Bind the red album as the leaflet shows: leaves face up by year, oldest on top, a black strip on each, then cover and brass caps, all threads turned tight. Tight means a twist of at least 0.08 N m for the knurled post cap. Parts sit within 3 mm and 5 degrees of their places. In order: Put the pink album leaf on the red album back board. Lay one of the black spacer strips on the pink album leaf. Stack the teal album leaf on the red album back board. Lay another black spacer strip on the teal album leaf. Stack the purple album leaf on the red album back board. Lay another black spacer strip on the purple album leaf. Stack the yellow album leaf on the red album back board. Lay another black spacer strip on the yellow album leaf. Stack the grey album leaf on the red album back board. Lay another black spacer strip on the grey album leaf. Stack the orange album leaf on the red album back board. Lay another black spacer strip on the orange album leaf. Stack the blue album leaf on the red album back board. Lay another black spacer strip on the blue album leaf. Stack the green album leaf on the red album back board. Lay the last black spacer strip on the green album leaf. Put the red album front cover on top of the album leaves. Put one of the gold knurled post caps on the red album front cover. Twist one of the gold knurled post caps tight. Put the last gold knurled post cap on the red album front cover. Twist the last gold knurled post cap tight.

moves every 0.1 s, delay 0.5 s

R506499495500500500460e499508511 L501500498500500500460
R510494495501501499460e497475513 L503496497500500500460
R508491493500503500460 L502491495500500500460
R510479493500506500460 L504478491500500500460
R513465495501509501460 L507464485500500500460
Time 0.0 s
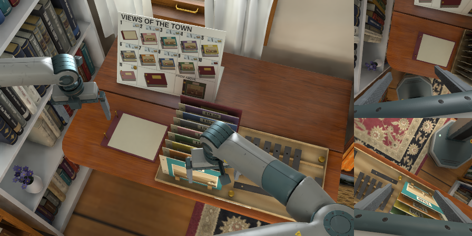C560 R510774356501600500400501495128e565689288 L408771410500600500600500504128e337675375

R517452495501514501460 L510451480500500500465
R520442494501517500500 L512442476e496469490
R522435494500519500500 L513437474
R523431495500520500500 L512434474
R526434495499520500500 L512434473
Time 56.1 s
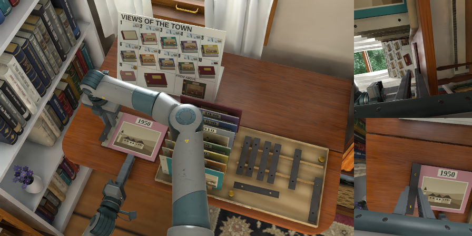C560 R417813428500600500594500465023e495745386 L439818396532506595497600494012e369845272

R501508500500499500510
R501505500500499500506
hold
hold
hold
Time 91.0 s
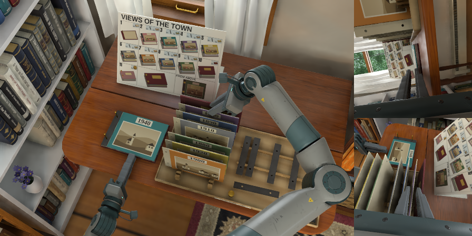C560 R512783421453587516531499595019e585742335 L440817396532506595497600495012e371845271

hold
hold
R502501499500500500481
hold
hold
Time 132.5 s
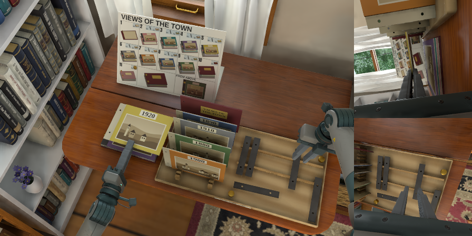C560 R585801380483599501595516472026e600737295 L441805404533499594500600501004e375843280

R502505500500500499500
hold
hold
hold
R501504499
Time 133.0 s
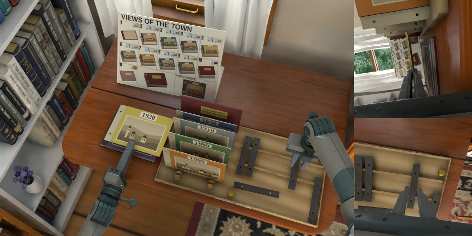C560 R587814380499600500595501469026e600737296 L441808404533500594500600500004e376843278

R501506499
R501511499
R501514499
R501516500
R501516500
R501513500
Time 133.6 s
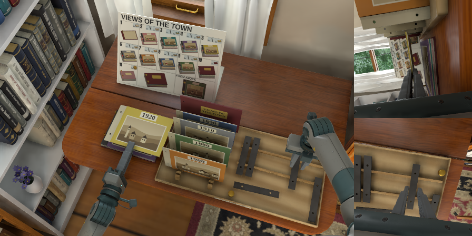C560 R587814380500600500595500469026e600737297 L441808404533500594500600500004e376843278

R501509500
hold
hold
hold
R501502500500501500474
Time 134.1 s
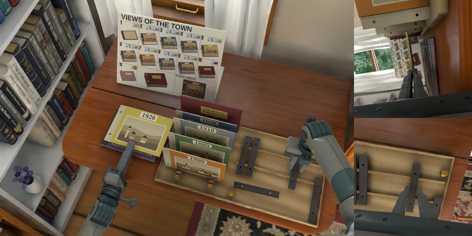C560 R587820380500600500595500469026e600737298 L441808404533500594500600500004e376843278

hold
hold
hold
hold
hold
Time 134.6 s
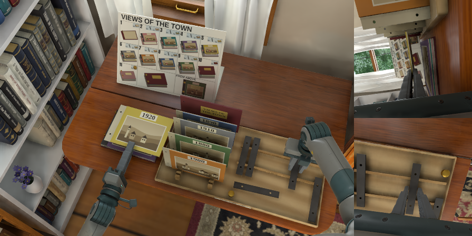C560 R587821380500600500595500469026e600737298 L441808404533500594500600500004e376843278

R501500500
R500497500
R496491501
R490484502
R481475503
R473467505
R464459507
R458455508
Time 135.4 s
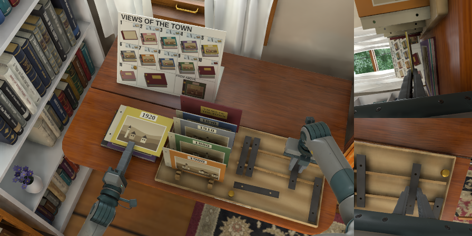C560 R587820380500600500595500468023e600737298 L441808404533500594500600500004e376843278

R453452508
R452451508
R451451509499500501500
R451452509
R450456509
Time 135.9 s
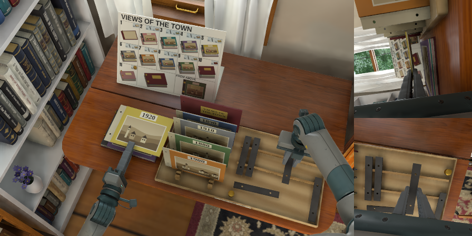C560 R578809382501600501595500468023e599737299 L441808404533500594500600500004e376843278

R448461509
R444470510
R440478511e467502562 Le491501498
R436488512
R433494513
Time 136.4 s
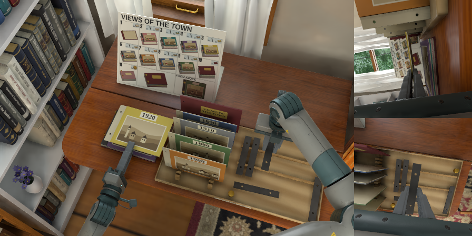C560 R557787387500600501595500468023e596739311 L441808404533500594500600500004e376843278

R431499513
R430501513e452491559
R430502512e450481555
R430501512e450473550
R431501512e446472548
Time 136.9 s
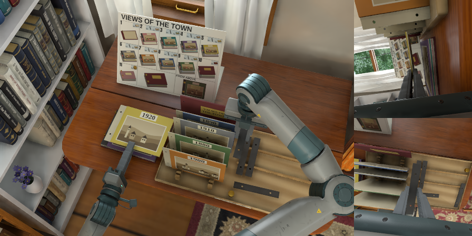C560 R533774392500600500595500468023e588741331 L441808404533500594500600500004e376843278

R431501513e441472547
R431502513501501501500e438477545
R431503513e435483543
R433508513e433488540
R435514512
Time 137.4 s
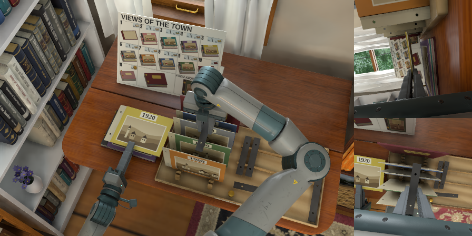C560 R503774398501600500595499468023e572737352 L441808404533500594500600500004e376844278

R437522512
R439529511
R440535510
R441538510
R443539510
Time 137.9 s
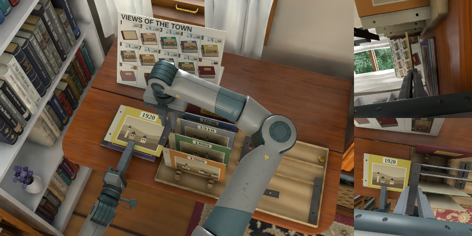C560 R473775404500600500594500467023e552730368 L441808404533500594500600500004e376843278

R445539510
R452535509
R460529507
R472521505
R482514503
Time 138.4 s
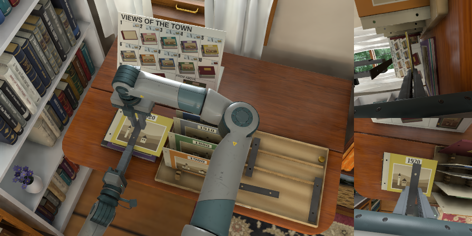C560 R444788411500600500594500467023e525734381 L441808404533500594500600500004e376843278

R491508502
R497504501
hold
hold
hold
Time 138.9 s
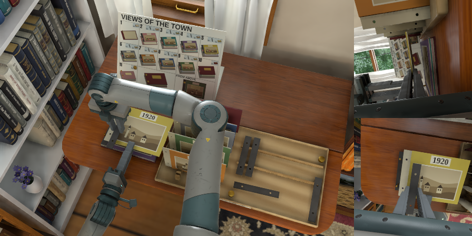C560 R427800414500600500594500467023e511739385 L441808404533500594500600500004e376843278

hold
hold
R501500499
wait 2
L500501500
L498501501
L494501502
L491501503500499500500
L489502503
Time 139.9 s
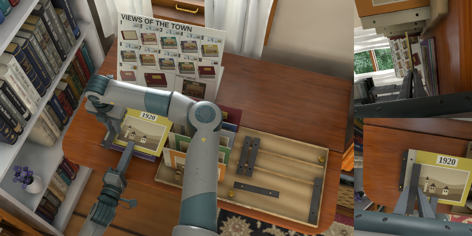C560 R424801415500600500594500467023e508740385 L441808404533500594500600500004e376843278

L489503503
L491504503
L494504502
L497505501
L499506500
L500507499
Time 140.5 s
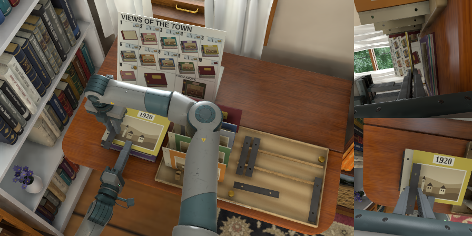C560 R424801415500600500594500467023e508740385 L438808405532500595500600500004e374843278

L501507499
hold
L502504500
hold
hold
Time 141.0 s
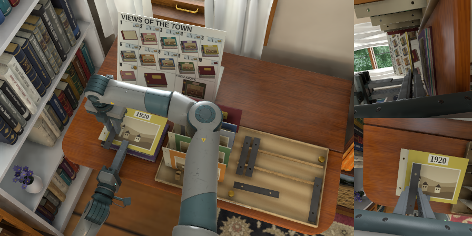C560 R424801415500600500594500467023e508740385 L435810406532500595500600500004e371843278

hold
hold
L501502499500500501500
L501504499499500501500
L501506500497500501500
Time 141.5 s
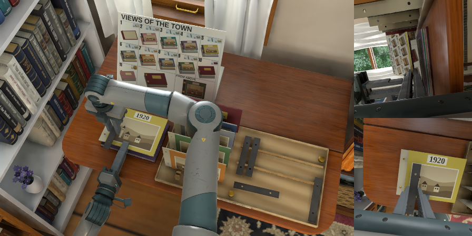C560 R424801415500600500594500467023e508740385 L435811406532500595500600500004e372843277

L501507500496500501500
L501508500496500501500
L501507500497500501510
L501505500498500501508
L501503499
L502501498
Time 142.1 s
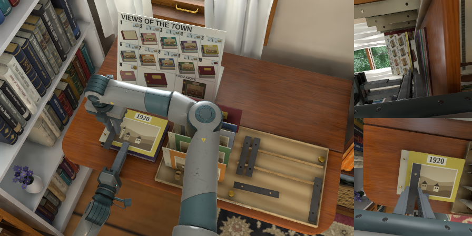C560 R424801415500600500594500467023e508740385 L435813406532502595499600498004e371843277

L503501495
L506501491
L508501487
L510501484
L511501482
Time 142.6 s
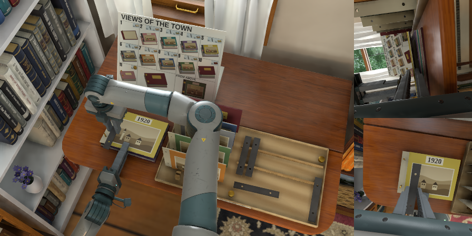C560 R424801415500600500594500467023e508740385 L435815406532506594498600494015e370843279

L511501482
L510500483
L508500487
L506501491
L504501495
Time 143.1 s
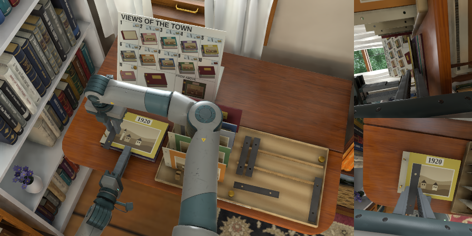C560 R424801415500600500594500467023e508740385 L437815402532506594498600494013e371844276

hold
hold
hold
R500502502
R499503505
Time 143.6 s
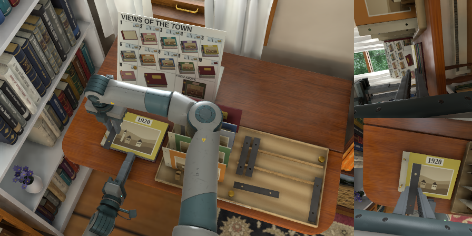C560 R424801415500600500594500467023e508740385 L440815396532506595498600494012e374846271

R495506510
R492509515
R489511520500501500500
R488513523
R488513522
R490513519501500500500
R494512514 L501501499
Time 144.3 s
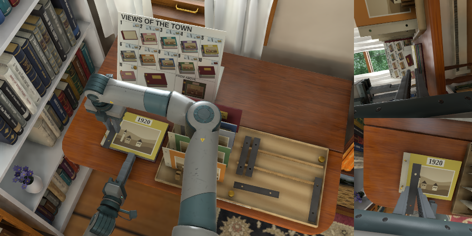C560 R423802416500600500594500467023e507741385 L440815395532506594498600494012e375846271

R496510508
R499508504
R500507501
R501507500
R501507500
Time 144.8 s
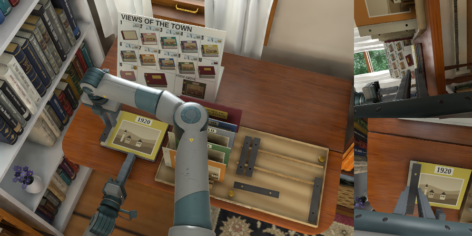C560 R418808426500600500594500466023e496743386 L440815395532506595498600494012e375846271

R501506499
R501505499
hold
hold
hold
